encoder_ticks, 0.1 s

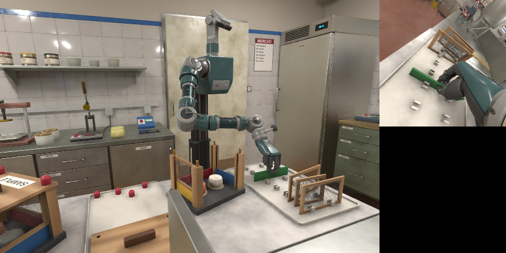R joints 33 29 -65 97 2 -76 78, 536 -67 41, 6 -2 -100, 97 -25 6, 3, tips 15 36 125, 24 54 126, 6 55 125, -10 40 66, -21 39 60. Torso joints 892. Base. Camera 1026 -809 406, -82 53 -19, 55 84 -2
2425,2375,1312,3147,2076,1179,2931,3,15,36,125,24,54,126,6,55,125,-10,40,66,-21,39,60,892,0,0,2048

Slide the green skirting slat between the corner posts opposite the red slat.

2425,2375,1312,3146,2076,1179,2932,0,16,49,121,23,52,124,6,51,123,-10,40,63,-21,39,58,892,0,0,2048
